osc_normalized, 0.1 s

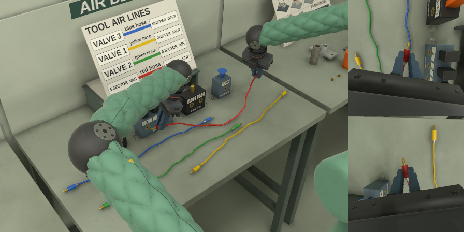R 727 -644 116, 8 -30 -95, -99 -15 -4, 12. L 791 -153 117, 15 28 -95, 93 -37 4, 12. Base. Camera 14 598 1038, 53 -56 -63, -73 -68 -1

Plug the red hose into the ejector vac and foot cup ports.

[0.008, 0.025, -0.003, 0.008, -0.004, 0.106, 1.00, 0.001, -0.080, 0.002, 0.000, -0.018, -0.100, 1.00, 0.000, 0.000, 0.000]
